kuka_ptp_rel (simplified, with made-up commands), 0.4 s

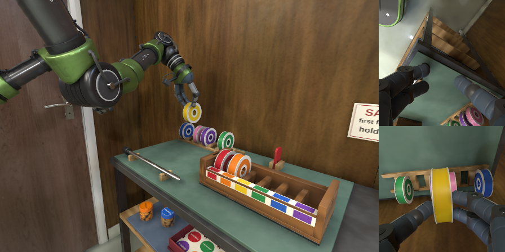R joints -6 24 95 -48 -111 -80, 639 -262 1067, 34 -11 -93, 31 95 0, 19, tips 0 -17 145, 12 19 146, -12 19 147. L joints -26 -1 124 -17 -79 -140, 486 32 1043, 14 -24 -96, 97 21 9, 30, tips 0 24 146, 12 -23 147, -12 -23 147. Torso joints 727. Base. Camera -22 -604 1155, 86 45 -24, 46 -89 1

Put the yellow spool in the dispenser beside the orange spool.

R: PTP_REL {A1 9.37, A2 -6.13, A3 10.33, A4 1.96, A5 1.53, A6 -10.43}
R: GRIP(4.2)
L: GRIP(30.2)
